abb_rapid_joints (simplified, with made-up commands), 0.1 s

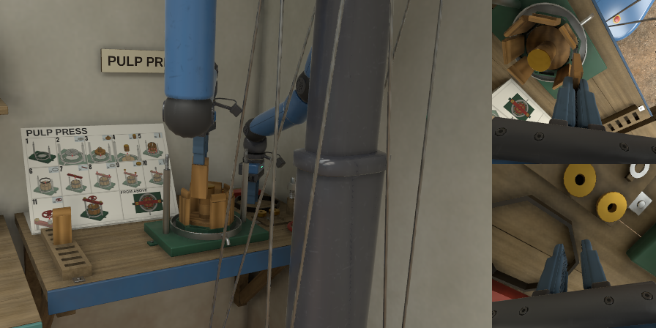R joints 2 19 47 0 -67 -45, 510 -226 784, -1 1 -100, -68 73 1, 22. L joints -32 -6 114 0 -108 75, 345 50 973, 0 0 -100, -68 73 1, 7. Torso joints 835. Base. Camera -803 650 1270, 82 -53 -23, -53 -85 5
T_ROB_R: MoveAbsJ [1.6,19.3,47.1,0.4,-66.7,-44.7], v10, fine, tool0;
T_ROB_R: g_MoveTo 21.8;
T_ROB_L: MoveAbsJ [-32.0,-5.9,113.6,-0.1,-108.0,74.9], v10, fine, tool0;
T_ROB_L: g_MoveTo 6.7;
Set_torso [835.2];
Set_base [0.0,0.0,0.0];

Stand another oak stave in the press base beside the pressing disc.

T_ROB_L: MoveAbsJ [-32.1,-6.8,108.2,-0.1,-101.6,74.9], v300, fine, tool0;
T_ROB_L: g_MoveTo 0.0;
